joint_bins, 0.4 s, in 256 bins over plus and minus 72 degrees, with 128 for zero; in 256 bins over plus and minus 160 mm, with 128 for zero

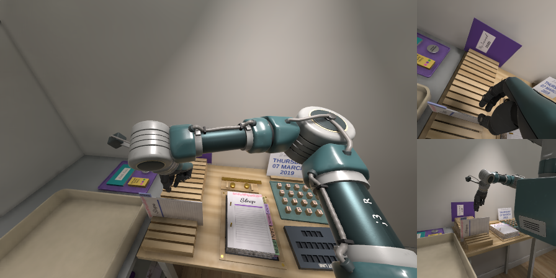R joints 105 12 -86 113 78 -99 119, 422 114 227, -12 16 -98, 94 -29 -16, 10, tips 15 34 124, 24 60 126, 6 59 126, -10 40 66, -22 39 60. Torso joints 618. Base. Camera 143 -1 580, 84 0 -55, 0 -100 0

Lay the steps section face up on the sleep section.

133 107 120 118 119 129 118 25 128 128 128 128 128 128 128 128 128 128 128 128 128 128 128 129 128 128 128
